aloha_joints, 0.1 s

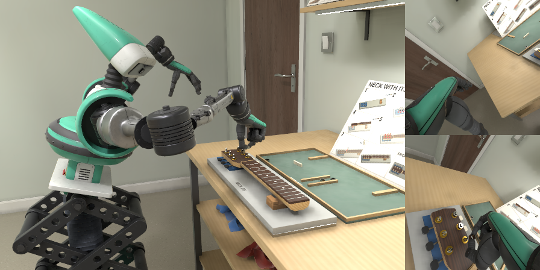R joints 122 70 -96 123 86 -59 20, 520 -173 77, 1 0 -100, 82 58 0, 3, tips 17 34 106, 18 59 108, 7 44 64, -10 43 57, -21 41 52. L joints 111 75 -46 136 92 -104 58, 403 231 224, 0 0 -100, -100 0 0, 96, tips 15 12 123, 21 -106 124, 4 -106 125, -13 -107 122, -28 -104 102. Torso joints 116. Base. Camera 88 -1277 432, 24 94 -25, 97 -26 -5
[1.933, 1.317, -0.798, 2.378, 1.609, -1.809, 1.009, 1.00, 0.015, 0.012, 0.123, 0.021, -0.106, 0.124, 0.004, -0.106, 0.125, -0.013, -0.107, 0.122, -0.028, -0.104, 0.102, 2.136, 1.230, -1.667, 2.142, 1.505, -1.030, 0.350, 0.03, 0.017, 0.034, 0.106, 0.018, 0.059, 0.108, 0.007, 0.044, 0.064, -0.010, 0.043, 0.057, -0.021, 0.041, 0.052, 0.116, 0.000, 0.000, 0.000]

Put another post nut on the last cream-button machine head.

[1.933, 1.318, -0.798, 2.378, 1.610, -1.808, 1.008, 1.00, 0.015, 0.012, 0.123, 0.021, -0.106, 0.124, 0.004, -0.106, 0.125, -0.013, -0.107, 0.122, -0.028, -0.104, 0.102, 2.122, 1.230, -1.673, 2.147, 1.493, -1.019, 0.363, 0.00, 0.017, 0.035, 0.105, 0.019, 0.055, 0.106, 0.007, 0.044, 0.064, -0.011, 0.043, 0.057, -0.021, 0.040, 0.053, 0.116, 0.000, 0.000, 0.000]
